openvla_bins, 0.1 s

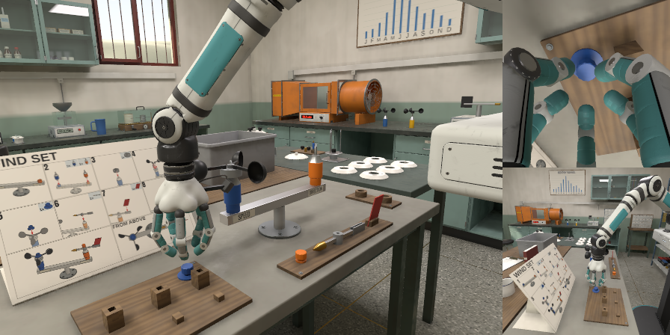R -136 164 681, 3 97 23, -50 21 -84, 39, tips 0 -30 147, 25 -8 147, 15 21 146, -15 21 146, -25 -8 146. Base. Camera 380, -3 -97 -22

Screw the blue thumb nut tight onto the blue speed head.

128 134 130 127 128 127 54 128 129 127 125 129 127 126 125 127 130 125 126 132 129 127 128 128 128
